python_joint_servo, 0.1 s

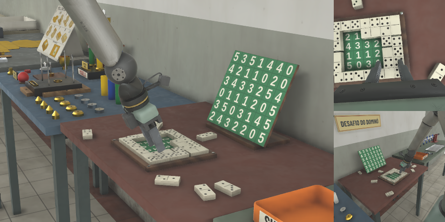R joints 47 39 20 114 2 8 -34, 530 -236 48, 40 0 -92, -1 -100 0, 40. Torso joints 502. Base. Camera -4 -1276 475, 46 84 -28, 88 -48 0
arm.servo_j([0.814, 0.683, 0.346, 1.996, 0.029, 0.138, -0.598])
arm.gripper.move(0.040)
torso.move(0.502)
base.move(0.000, 0.000, 0.000)

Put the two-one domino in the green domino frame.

arm.servo_j([0.706, 0.670, 0.195, 1.932, 0.064, 0.248, -0.489])
